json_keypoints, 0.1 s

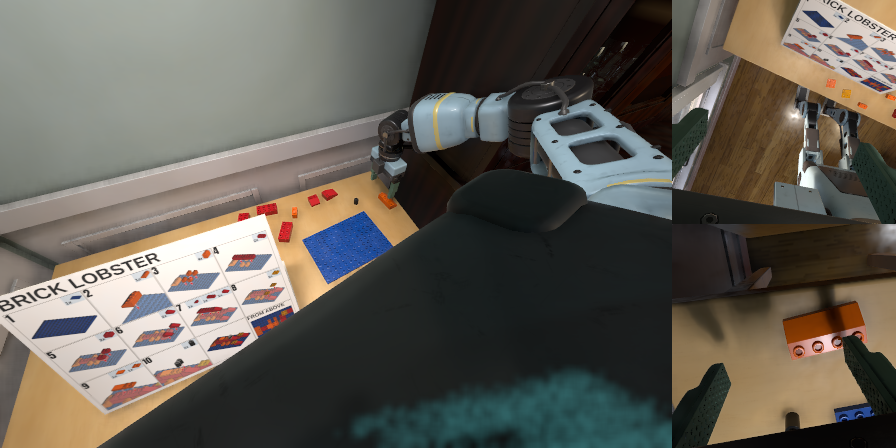R 524 -492 52, 1 0 -100, -99 10 -1, 86. L 371 332 633, 0 0 -100, 0 -100 0, 110. Base. Head -35 54. Camera 150 -42 611, 48 -34 -81, -58 -82 0
{"right": {"points": [522.5, -492.8, 171.8, 576.6, -497.9, 52.4, 471.2, -487.1, 51.2]}, "left": {"points": [371.3, 332.6, 752.8, 371.4, 267.4, 632.8, 371.4, 397.4, 632.7]}, "base": [0.0, 0.0, 0.000], "head": [-0.614, 0.942]}

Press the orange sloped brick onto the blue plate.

{"right": {"points": [523.3, -492.7, 172.4, 577.2, -497.7, 52.9, 471.8, -486.9, 51.9]}, "left": {"points": [370.9, 332.5, 753.2, 371.1, 267.4, 633.2, 371.0, 397.4, 633.1]}, "base": [-0.2, -0.2, 0.000]}
